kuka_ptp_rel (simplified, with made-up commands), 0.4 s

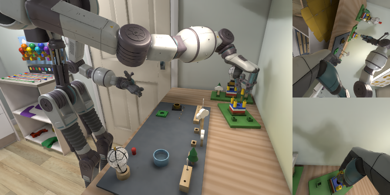R joints 70 -5 -61 46 10 -87 86, 885 71 133, 3 -3 -100, 75 -66 5, 1, tips 22 43 153, 25 73 155, 9 56 79. L joints -33 19 0 119 128 -44 40, 319 127 146, 30 -72 62, -69 29 66, 119, tips 21 14 152, 30 -130 154, 6 -130 154. Torso joints 564. Base. Camera 632 -689 415, -26 88 -40, 96 25 -7

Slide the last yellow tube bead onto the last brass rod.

R: GRIP(0.0)
